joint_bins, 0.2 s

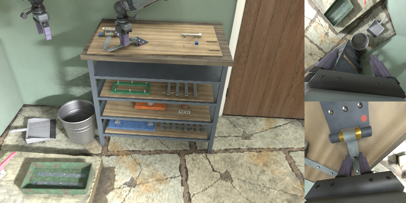R joints -4 26 -57 93 -26 -66 -64, 185 -91 880, 0 0 -100, -53 -85 0, 25. L joints -57 3 17 114 -28 -55 -18, 54 328 938, 0 0 -100, 57 82 0, 94. Torso joints 725. Base. Camera -1191 -626 1590, 76 20 -61, 26 -97 0

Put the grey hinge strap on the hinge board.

131 127 124 121 132 133 127 0 128 128 128 128 128 128 128 255 128 128 128 128
